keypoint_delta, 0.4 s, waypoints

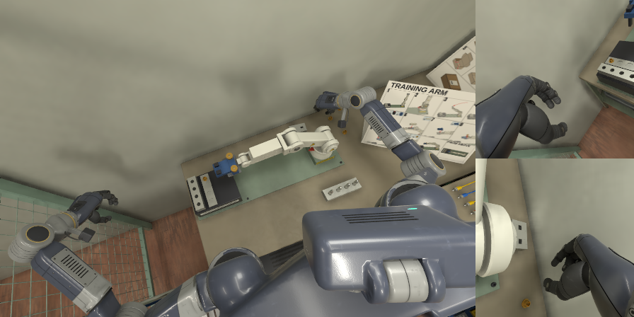R 272 929 618, 12 96 26, -90 0 44, 13, tips 15 27 124, 15 67 125, 6 44 74, -10 41 66, -21 39 60. L -509 705 147, 0 100 0, -10 0 -100, 34, tips 15 -22 124, 24 -71 125, 6 -71 125, -10 -40 66, -21 -39 60. Base. Camera 1065, -12 91 40, 99 13 0

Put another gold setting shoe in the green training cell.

R570592542501501494493501497t501500500i500500500m500500500r500500499l500500500 L500500500500500495501500504t500500500m500500500r500500500l500500500 B500500500
